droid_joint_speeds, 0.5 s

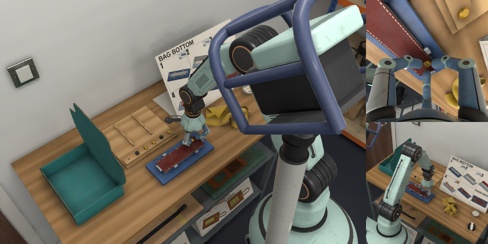R joints -1 26 116 0 31 71, 420 5 46, -1 0 -100, 34 -94 0, 21, tips 0 -19 132, 16 9 132, -16 9 132. Torso joints 282. Base. Camera -162 612 1095, 48 -46 -75, -69 -73 0

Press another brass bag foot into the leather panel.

[-0.16, -0.04, -0.17, -0.03, 0.21, 0.64, 0.85, 0.000, 0.000, 0.000, 0.002, 0.000, 0.002, 0.000, 0.000, 0.000, 0.000, 0.000, 0.000, 0.000]
